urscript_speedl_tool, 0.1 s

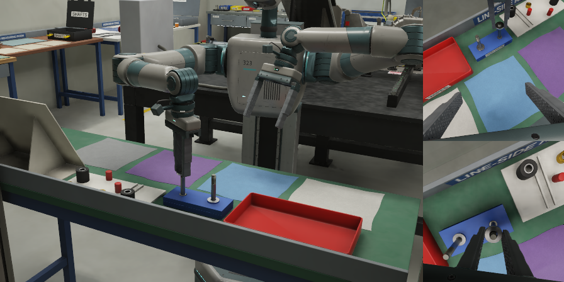R -76 537 1243, 0 100 0, -52 0 85, 34. L 165 419 1374, -35 89 -29, -63 0 77, 128. Base. Camera 645, 1 34 94, 100 -1 0

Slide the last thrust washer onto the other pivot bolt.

speedl(in_tool([0.001, 0.000, 0.079, 0.00, 0.00, 0.00]), a=5) # right
rq_move(254) # right
speedl(in_tool([0.000, 0.000, 0.000, 0.00, 0.00, 0.00]), a=5) # left
rq_move(0) # left
set_base([0.000, 0.000, 0.00])
